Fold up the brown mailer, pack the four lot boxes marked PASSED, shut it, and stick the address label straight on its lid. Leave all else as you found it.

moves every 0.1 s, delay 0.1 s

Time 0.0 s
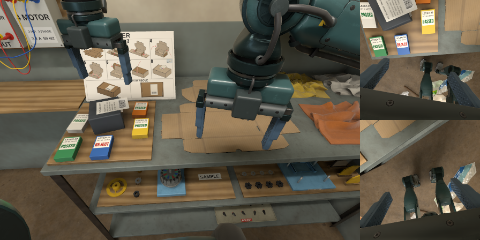C541 R522563306500600500597500477110e592526287 L451552346500600501597500477110e398496292 E514541

hold
R500497500 L500497500
R500490500e500491500 L500490500e500491500
R500482500e500482500 L500482500e500482500
R500477500e500477500 L500477500e500478500
R500478500e500479500 L500478500e500479500
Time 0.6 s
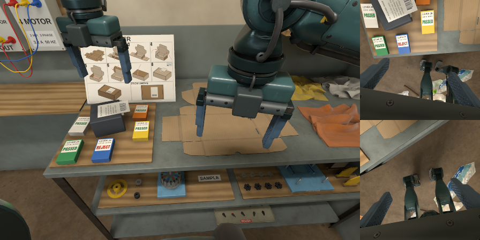C541 R522562306500600500597500477110e592525287 L451551346500600501597500477110e399496292 E514541

R500483500e500481500 L500483500e500480500
R500491500e501488500 L500491500e499487500
hold
hold
hold
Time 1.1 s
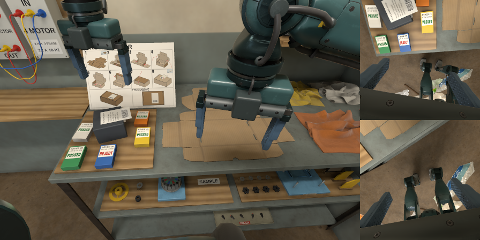C541 R522563306500600500597500477110e592526287 L451552346500600501597500477110e398496292 E514541

hold
hold
B502498503
B506493509
B512486516
B517480523
